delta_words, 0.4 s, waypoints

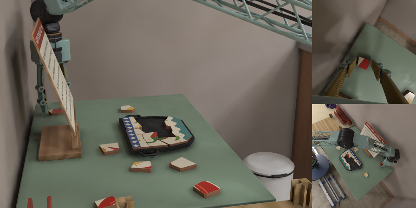R -377 506 1600, 0 100 -1, 81 0 58, 65. Base. Camera 539, 0 30 95, 100 1 0

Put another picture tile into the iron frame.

R down 2 tipaway 0 close 18 B500500500
